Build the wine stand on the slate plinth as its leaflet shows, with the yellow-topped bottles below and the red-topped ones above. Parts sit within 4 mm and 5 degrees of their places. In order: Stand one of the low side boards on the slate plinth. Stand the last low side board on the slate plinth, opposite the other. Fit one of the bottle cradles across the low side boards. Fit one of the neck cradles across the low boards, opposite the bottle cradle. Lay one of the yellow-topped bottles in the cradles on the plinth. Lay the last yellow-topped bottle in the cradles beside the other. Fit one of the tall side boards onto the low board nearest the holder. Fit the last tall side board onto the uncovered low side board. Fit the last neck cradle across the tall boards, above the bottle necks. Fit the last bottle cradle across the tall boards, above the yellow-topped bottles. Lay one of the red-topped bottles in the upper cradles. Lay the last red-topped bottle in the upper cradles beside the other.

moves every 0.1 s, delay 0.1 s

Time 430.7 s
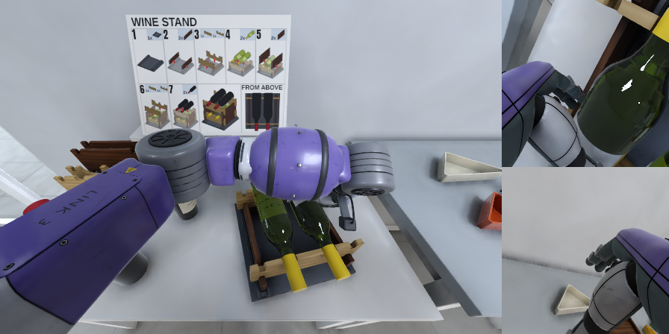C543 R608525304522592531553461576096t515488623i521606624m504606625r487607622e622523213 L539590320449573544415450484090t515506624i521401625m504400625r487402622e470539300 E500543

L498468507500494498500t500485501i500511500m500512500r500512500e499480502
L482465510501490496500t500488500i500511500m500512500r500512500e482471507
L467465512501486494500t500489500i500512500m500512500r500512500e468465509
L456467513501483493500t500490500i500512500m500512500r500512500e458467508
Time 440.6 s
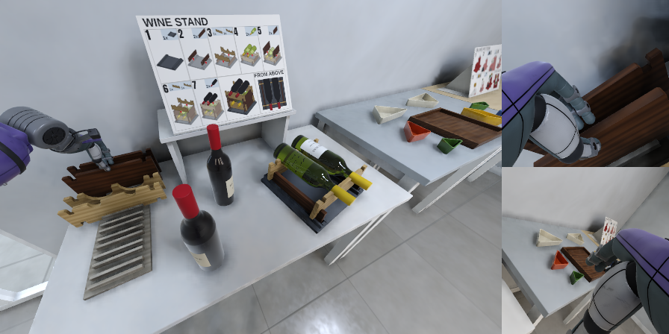C543 R608525304522592532553461576096t515488623i521606624m504606625r487607622e622523213 L380590356500600500541500409017t515470624i521439626m504437625r487437622e378538259 E500543

L500511500t500496500m500505500r500505500
L500505501t500496500i500501500m500505500r500506500
L500502500t500501500i500500499m500505500r500506500
L500502500t500495499i500504499m500501500
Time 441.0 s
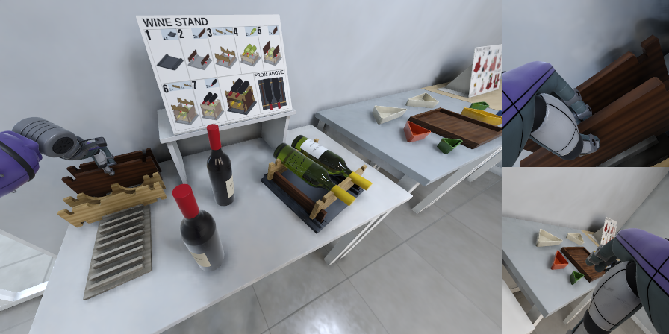C543 R608525304522592532553461576096t515488623i521606624m504606625r487607622e622523213 L379595356499600501541501409009t515467625i521443626m504443626r487443622e379539259 E500543

Lt501487496i499508498m500501498r501502499
Lt502480494i499510497m500502498r501503499
Lt502481493i499510496m500503498
Lt502481494i499511496m500504499
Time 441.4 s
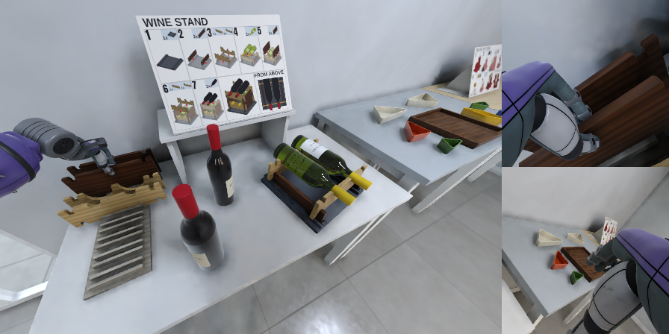C543 R608525304522592532553461576096t515488623i521606624m504606625r487607622e622523213 L379595356499600501541501409008t515467625i521444626m504444625r487445622e379539259 E500543

L500499500r500504498
L500491500m501504498
L500480500
L502464500502503499500
L506454499504506498500
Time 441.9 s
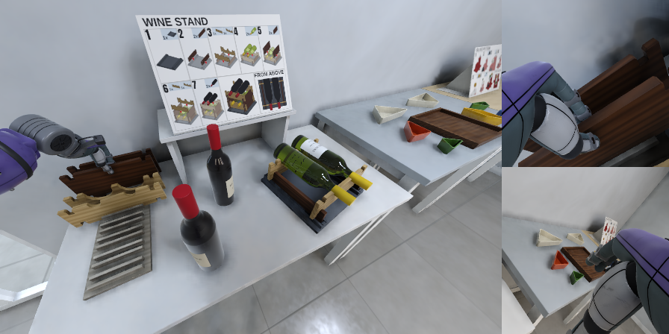C543 R608525304522592531553461576096t515488623i521606624m504606625r487607622e622523213 L380592356499600500541501409007t515466625i520445626m504444625r487445622e379539259 E500543

L511449496505508498500
L516451492504509498500t501482493i500513495r501501500
L519461484502509499500
L521472476499509501500
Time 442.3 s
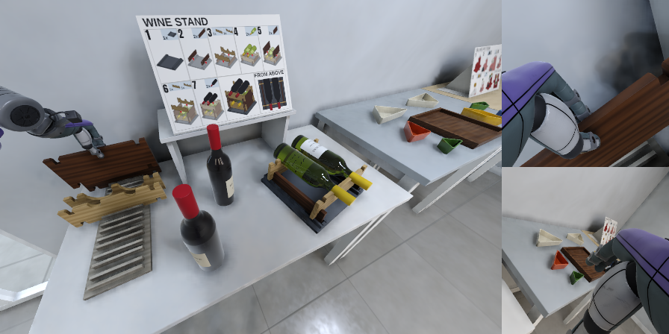C543 R608525304522592532553461576096t515488623i521606624m504606625r487607622e622523213 L384573355502600506531505405007t516466625i520444626m505444625r487446622e376534255 E500543

L527481468498510502500
L534487464497511501500
L540494466496510501500
L542496472496508501500
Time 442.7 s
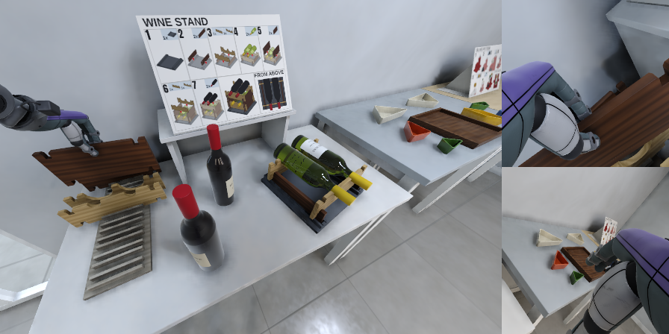C543 R608525304522592532553461576096t515488623i521606624m504606625r487607622e622523213 L394564343501600505518504402007t516466624i521444626m505444625r488445622e373530246 E500543

L537498481498506501500
L527499488499503500500t500482494m500503499r500503499
L515500494
hold
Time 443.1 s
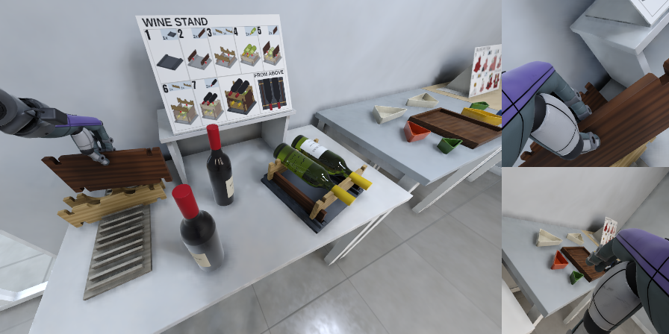C543 R608525304522592531553461576096t515488623i521606624m504606625r487607622e622523213 L409563334499600502509502400007t516466624i521444626m505444625r488445622e373529245 E500543

hold
hold
B501498502
B502493508
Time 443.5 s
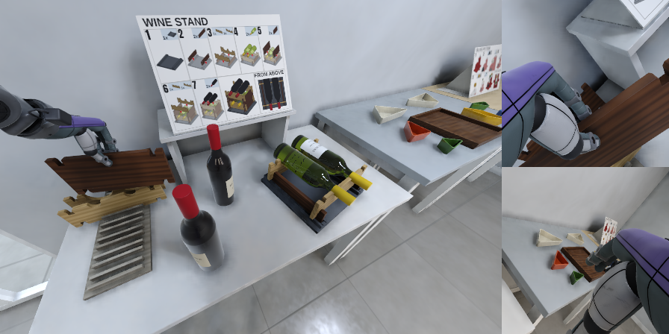C543 R608525304522592532553461576096t515488623i521606624m504606625r487607622e622523213 L410563333500600501509501400007t516466624i521444626m505444625r488446622e373529245 E500543

B505485517
B507477525
B509471532
B511468536
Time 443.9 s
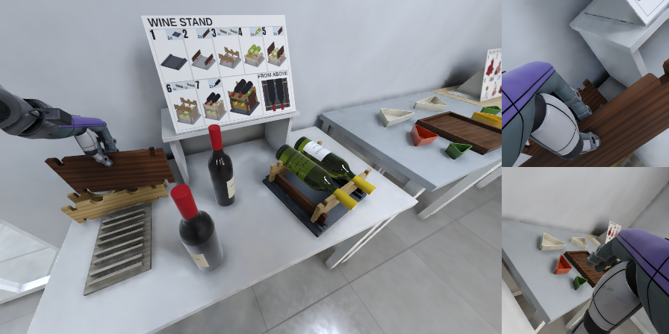C543 R608525304522592532553461575096t515488623i521606624m504606625r487607622e623523213 L410563333500600501509501400007t516466624i521444626m505444625r488446622e373529245 E500543

B512467538
Lt500482494m500502500 B512467538
B510470535
B508474529
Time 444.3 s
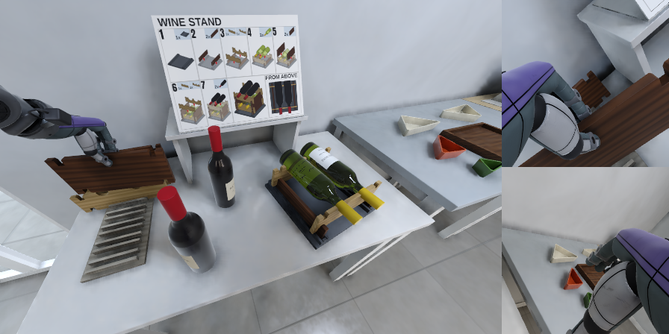C543 R608525304522592531553461576096t515488623i521606624m504606625r487607622e622523213 L410563333500600501509501400007t516466624i521444626m505444625r488446622e373529245 E500543

B506481522
B504489513
hold
hold
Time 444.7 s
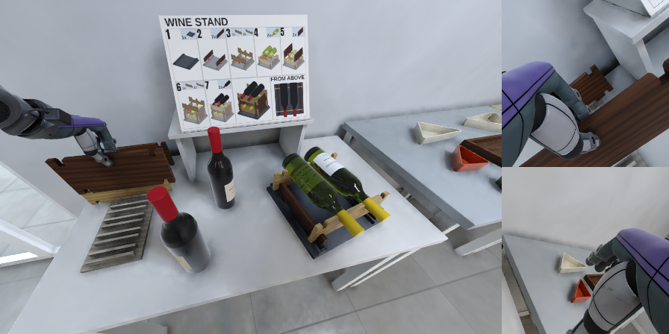C543 R608526304522592531553462576096t515488623i521606624m504606625r487607622e622523213 L410563333500600501509501400007t515466625i521444626m505444626r488446622e372529245 E500543

hold
L500499499
hold
hold
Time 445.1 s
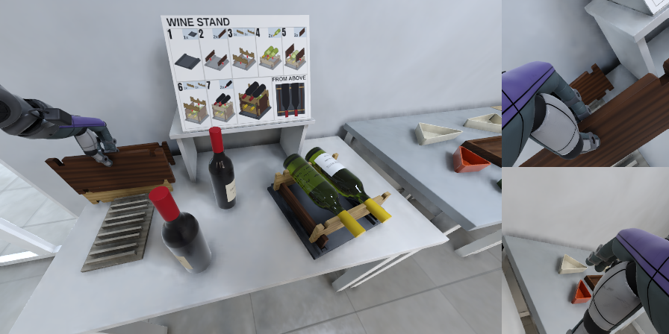C543 R608525304522592532553461576096t515488623i521606624m504606625r487607622e623523213 L410563333500600501509501400007t515466625i521444626m505444626r488446622e373529245 E500543

hold
L500499499
L509497497
L520493493500501500500
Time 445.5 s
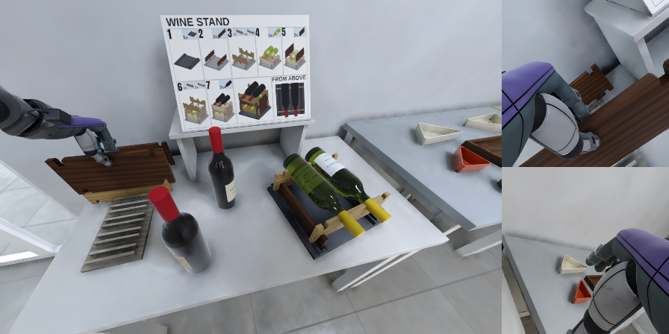C543 R608525304522592532553461576096t515488623i521606624m504606625r487607622e622523213 L410563333500600501509501400007t515466625i521444626m505444626r488446622e373529245 E500543

L534489489499502501500
L544487485499504502500
L551485482499506504500
L553485481498508505500
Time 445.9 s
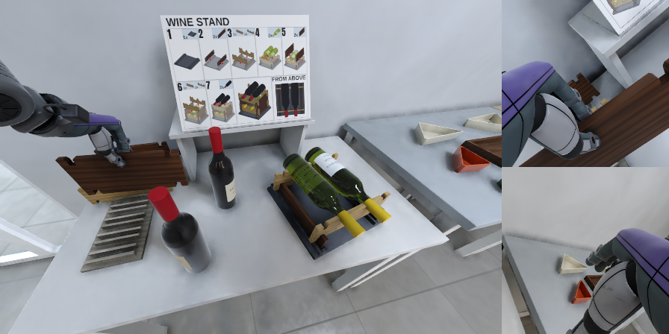C543 R608525304522592532553461576096t515488623i521606624m504606625r487607622e622523213 L425559327498600501505501400007t515466625i521444626m505444626r488445622e374530250 E500543

L553485482498508505500
L553486482498509505500
L554487482498509505500t499483494i499514494m500502498
L555488482498509505500
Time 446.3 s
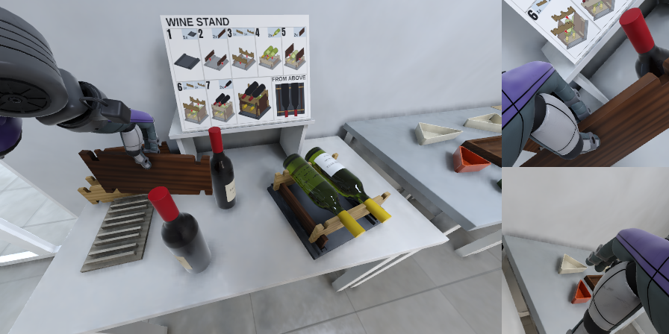C543 R608525304522592531553461576096t515488623i521606624m504606625r487607622e622523213 L444554320491600500495499400007t515466625i521444626m505444626r488445622e382531267 E500543

L555489482499509504500
L556490482500509504500
L554493484500509503500
L556494485501510503500
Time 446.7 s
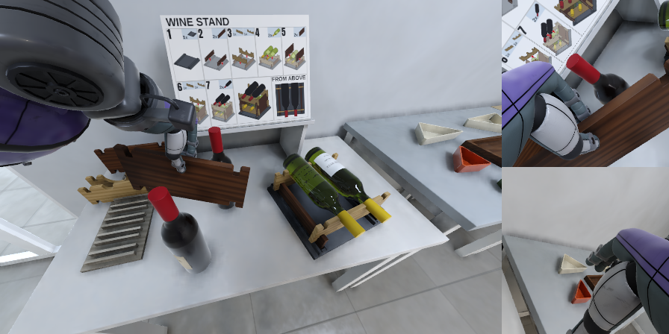C543 R608525304522592531553461576096t515488623i521606624m504606625r487607622e622523213 L469549312484599501481497402007t515466625i520445626m504444625r487445622e399528286 E500543

L556497487501512502500
L556500490501514501500
L555504494500516499500
L554506497500518498500
